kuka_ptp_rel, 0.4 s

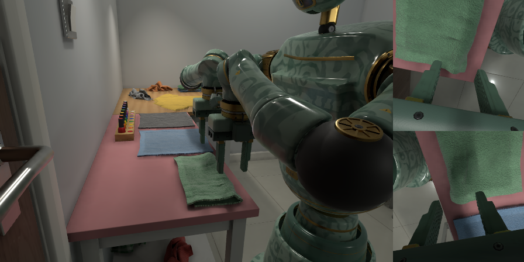R joints 92 31 -75 129 132 -128 54, 384 -92 880, 0 1 -100, 100 -2 0, 47. L joints 91 30 -75 128 133 -130 52, 391 92 880, 0 0 -100, -100 1 0, 46. Torso joints 205. Base. Camera 589 557 1132, -22 -92 -32, -97 23 2

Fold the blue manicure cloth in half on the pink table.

R: PTP_REL {A1 0.68, A2 0.02, A3 0.09, A4 -0.29, A5 0.59, A6 0.03, A7 -0.18}
R: GRIP(50.5)
L: PTP_REL {A1 0.61, A2 -0.07, A3 0.09, A4 -0.37, A5 0.50, A6 0.02, A7 -0.21}
L: GRIP(49.5)
